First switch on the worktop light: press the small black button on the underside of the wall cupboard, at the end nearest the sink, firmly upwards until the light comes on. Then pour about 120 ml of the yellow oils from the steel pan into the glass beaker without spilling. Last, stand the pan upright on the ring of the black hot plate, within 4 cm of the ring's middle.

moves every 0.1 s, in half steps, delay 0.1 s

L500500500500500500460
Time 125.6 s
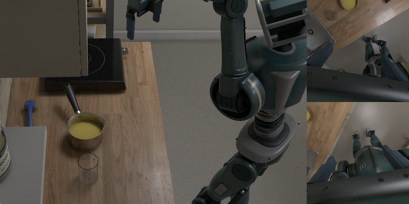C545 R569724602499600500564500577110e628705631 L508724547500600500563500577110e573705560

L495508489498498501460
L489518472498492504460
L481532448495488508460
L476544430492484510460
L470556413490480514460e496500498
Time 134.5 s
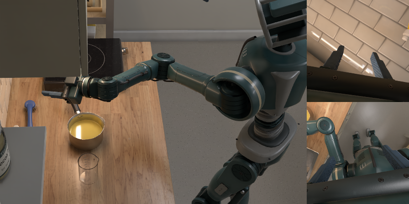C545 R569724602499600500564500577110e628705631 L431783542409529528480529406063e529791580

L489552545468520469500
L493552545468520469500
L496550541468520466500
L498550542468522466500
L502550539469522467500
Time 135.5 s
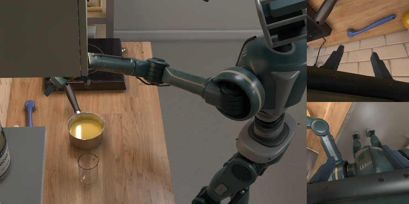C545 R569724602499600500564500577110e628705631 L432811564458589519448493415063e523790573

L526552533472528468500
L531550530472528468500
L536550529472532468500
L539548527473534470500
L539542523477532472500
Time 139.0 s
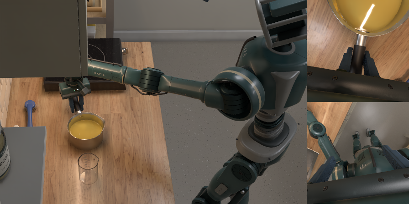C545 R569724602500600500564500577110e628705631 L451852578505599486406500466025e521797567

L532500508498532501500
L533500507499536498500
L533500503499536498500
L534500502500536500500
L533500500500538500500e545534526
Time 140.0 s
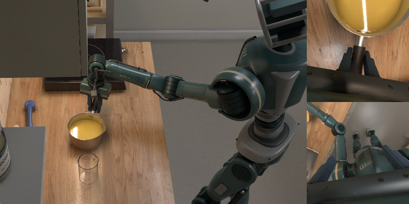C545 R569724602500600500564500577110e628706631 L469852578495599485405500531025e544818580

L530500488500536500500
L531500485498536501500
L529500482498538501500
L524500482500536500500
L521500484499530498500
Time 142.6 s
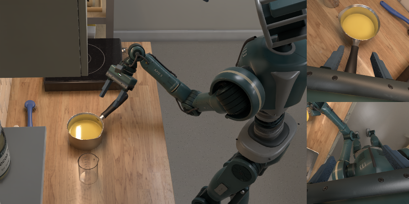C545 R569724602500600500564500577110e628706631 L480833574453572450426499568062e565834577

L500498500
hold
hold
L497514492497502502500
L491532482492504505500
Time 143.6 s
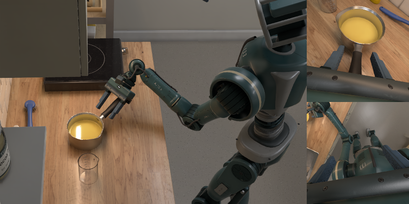C545 R569724602500600500564500577110e628706631 L476846568446563444428500570062e566842565

L494516494
L496508498
hold
hold
L500500500500500500460
L500500500500500500460
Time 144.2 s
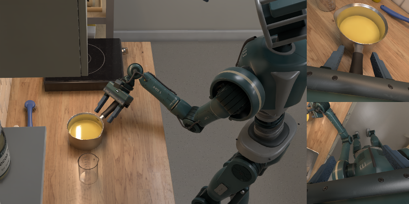C545 R569724602499600500564500577110e628706631 L475848567446563444428500570062e566843564

L500500500500500500460
L500500500500500500460
L500500500500500500460
L500500500500500500465
hold
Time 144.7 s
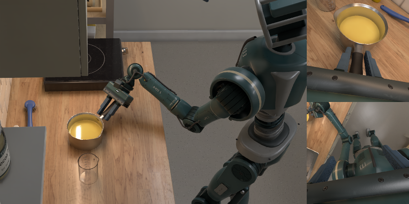C545 R569724602500600500564500577110e628706631 L475848567446563444428500570025e566843564

hold
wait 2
L501490497
L498478494500498500500
L495458489
L492440484498496504500
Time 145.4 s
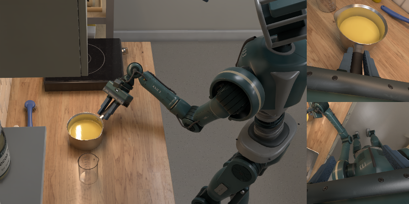C545 R569724602500600500564500577110e628706631 L475845566448565445428501569024e564842565

L491420482495494508500
L489412476495494508500
L484408465498492508500
L482410450500488512500
L479422438505486516500
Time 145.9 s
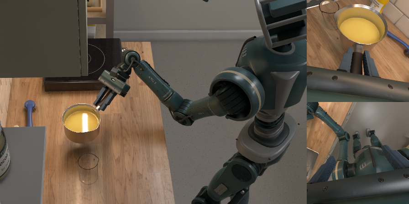C545 R569724602500600500564500577110e628706631 L471823557449563441423497563024e554836568

L476436430509484521500e472482501
L477452427511484524500e483488499
L481466431510484527500
L488480441510486527500
L494492454508490523500
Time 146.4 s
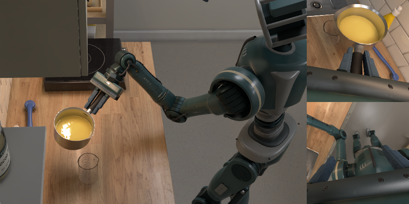C545 R569724602500600501564500577110e628705631 L466813539445561442418474550024e548833566

L497498469508494519500
L499498477504496517500
L500498486500498512500
L501498490498498508500
L501498494497498507500
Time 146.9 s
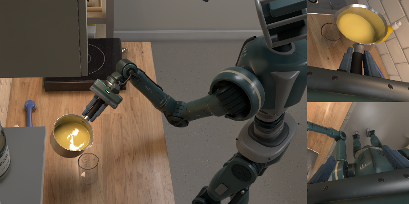C545 R569724602500600500564500577110e628705631 L465814533441558444419462545024e550836563

hold
hold
hold
hold
hold
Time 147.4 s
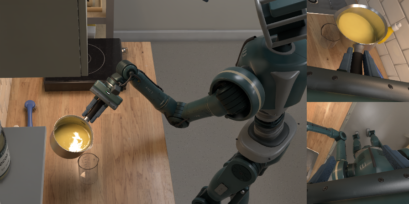C545 R569724602500600500564500577110e628705631 L465814533441557444420461545024e550836563

L503492501
hold
hold
hold
hold
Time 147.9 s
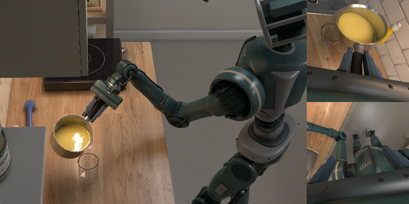C545 R569724602500600501564500577110e628705631 L465814533441557444420461545024e550836563

hold
hold
hold
hold
L500496500497500507500
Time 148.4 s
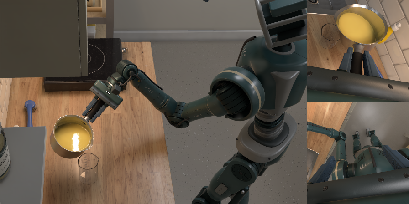C545 R569724602500600501564500577110e628705631 L465814533441557444420461545024e550836563

L502498499498500508500
L503502498500500512500
L502502496503498512500
L502504496503498512500
L501502497501498513500
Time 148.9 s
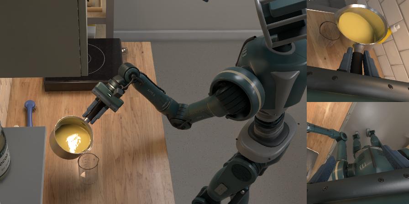C545 R569724602500600500564500577110e628705631 L465815532437555446423453542024e553838563

L503502498501500513500
L503498498501500513500
L502496499503500512500
L500496500501500509500
L500496500498500508500
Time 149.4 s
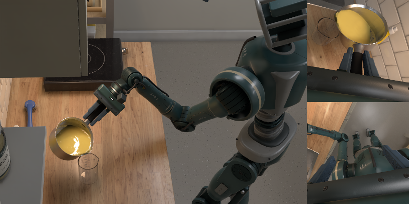C545 R569724602500600500564500577110e628705631 L465816532432552448427445540024e556840562

L501496502498500508500
L501496502
L502498499499500506500
L502498499
L503498501497500507500
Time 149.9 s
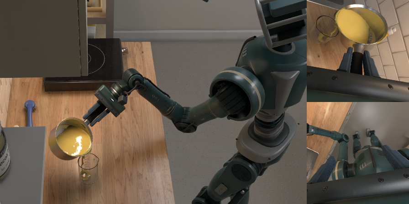C545 R569724602500600500564500577110e628705631 L465817532430551449429441539024e558841561

L501496502
L501496502498500504500
hold
L502496499498500504500
hold
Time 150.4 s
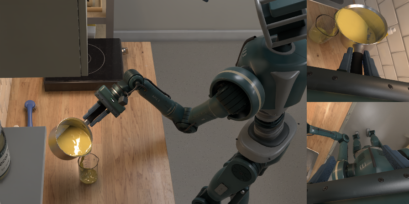C545 R569724602500600500564500577110e628705631 L465817532429550450430440539024e558841561

L502496499498500504500
hold
hold
hold
hold
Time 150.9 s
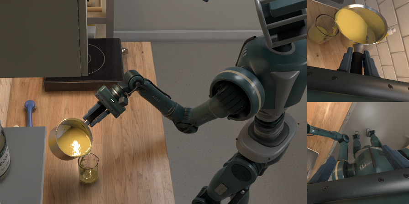C545 R569724602500600500564500577110e628705631 L465817532429550450430440538024e558841561

hold
hold
hold
L503496501497500507500
hold
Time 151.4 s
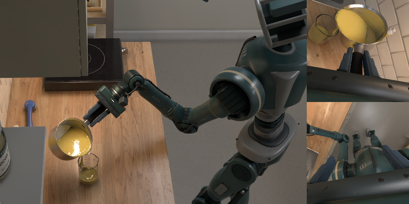C545 R569724602500600500564500577110e628705631 L465817532429549450431439538024e559842561

L503496501499500506500
L502496499499500506500
L503496498499500506500
L503496498499500506500
hold
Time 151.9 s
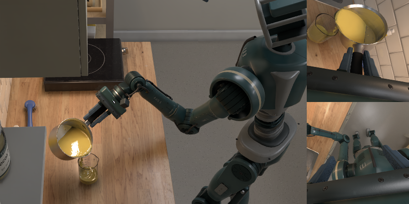C545 R569724602500600500564500577110e628705631 L465817532427548451433436537024e560842561

L501496502498500504500
L501496502499500506500
hold
L502496499
L502496499498500504500
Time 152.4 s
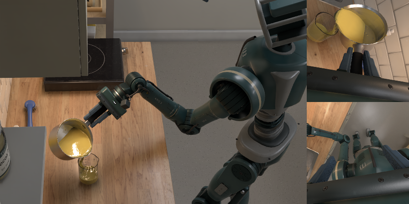C545 R569724602500600500564500577110e628705631 L465817532427548451433435537024e561842561

hold
hold
hold
hold
hold
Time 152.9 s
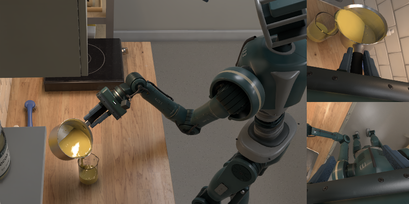C545 R569724602500600500564500577110e628705631 L465818532427548452434435537024e561843560

hold
hold
hold
hold
L502494499499500506500
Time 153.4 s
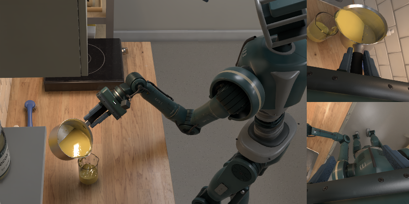C545 R569724602500600500564500577110e628705631 L465818532427548452434435537024e561842560

hold
L504496500499498506500
L503498501499498506500
hold
hold
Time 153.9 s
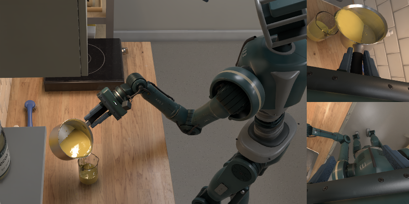C545 R569724602500600500564500577110e628705631 L466818532426546452435432535024e562843560

L502494499494500499500
L500490500491500494500
L498486501489500490500
L499486503489502486500
L499490503489502486500
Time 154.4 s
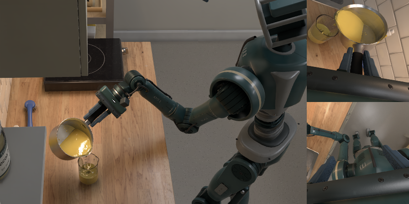C545 R569724602500600500564500577110e628705631 L465816532430550449429441539024e558841562

L498494501488500489500
L498498501489500490500
L500498500492500491500
hold
L500496500496500500500
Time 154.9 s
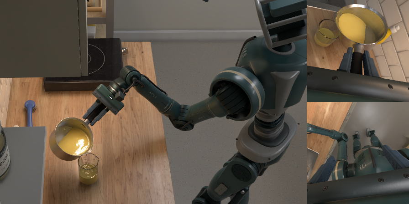C545 R569724602500600501564500577110e628705631 L465816532436555446424451542024e554839563

hold
hold
hold
hold
hold
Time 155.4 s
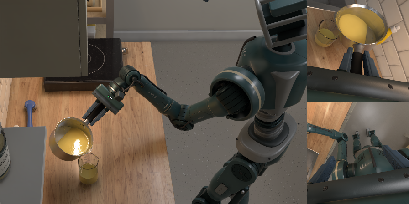C545 R569724602500600500564500577110e628705631 L465816532436554446424451542024e554839562

hold
hold
hold
hold
hold
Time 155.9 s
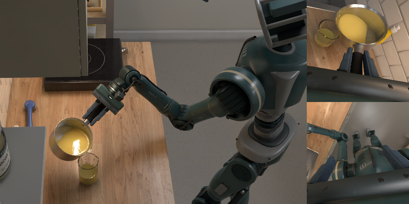C545 R569724602500600500564500577110e628705631 L465816532436554446424451542024e554839562

hold
L502496506494502499500
L500496514492504495500
L500496522490506492500
L499498527488508489500
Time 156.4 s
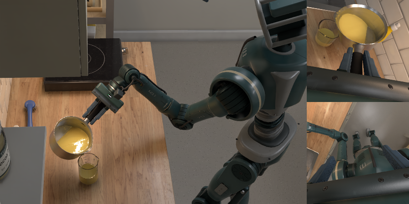C545 R569724602500600501564500577110e628705631 L465816534437556446423456546024e554838563

L498498534487512487500e489494502
L498496542485514484500
L498494552483518485500
L497496566483522485500
L500498577485524488500
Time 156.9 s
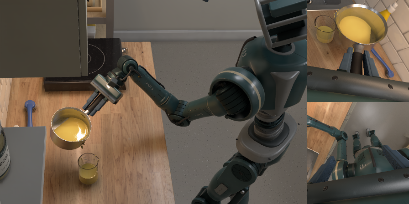C545 R569724602500600501564500577110e628706631 L464817547438559448425475561024e552836566

L499498584485528491500
L502498587487530494500
L502498592490530495500
L502498592491530497500
L502498592490530499500
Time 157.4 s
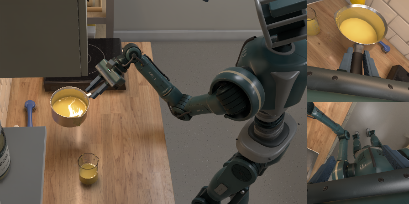C545 R569724602500600501564500577110e628706631 L464817571431560461443488581024e555833572

L503496593493530500500e505494511
L504496595493532500500e491496497
L503498593494532502500e491496497
L503500593494532502500e498494508
L505500597494532502500e493492507
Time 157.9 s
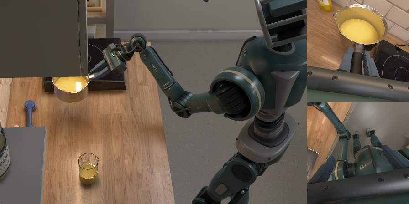C545 R569724602500600501564500577110e628706631 L465818597423561479470494595024e555832574

L505498597494532502500e484490501
L505500592494530502500e487488506
L506504594494532502500
L506506594497532502500
L506506594497530502500e483482506
